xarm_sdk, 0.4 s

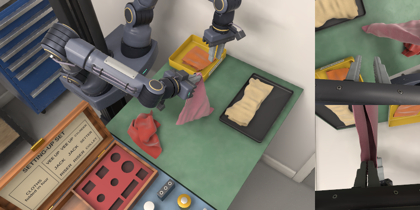R 535 -17 295, 14 87 -47, -99 16 0, 2. L 528 118 277, 0 -21 -98, -38 -90 19, 24. Camera 889 -548 1091, -41 38 -83, 78 62 -10
right.set_servo_cartesian([535.3, -16.7, 294.9, 179.8, 62.1, -99.4])
right.set_gripper_position(15)
left.set_servo_cartesian([528.1, 118.5, 277.1, 168.7, -4.4, -22.2])
left.set_gripper_position(185)

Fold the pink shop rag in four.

right.set_servo_cartesian([533.8, -27.9, 306.8, 180.3, 54.7, -97.6])
right.set_gripper_position(0)
left.set_servo_cartesian([528.3, 119.9, 274.0, 167.0, -2.2, -10.9])
left.set_gripper_position(203)
